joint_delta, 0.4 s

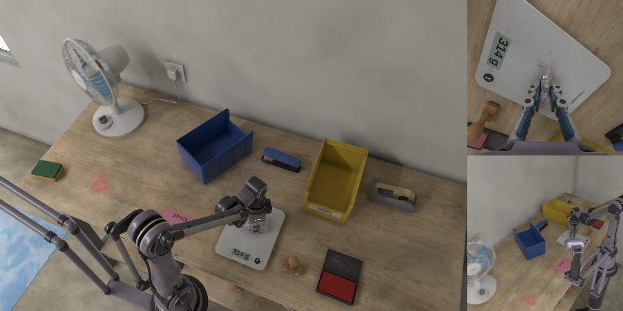R joints 21 3 133 0 90 37, 303 -117 36, -1 0 -100, 85 52 0, 14. Camera -204 -298 1156, 53 26 -81, 39 -92 -3

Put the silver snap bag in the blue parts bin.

R500485475501500500499
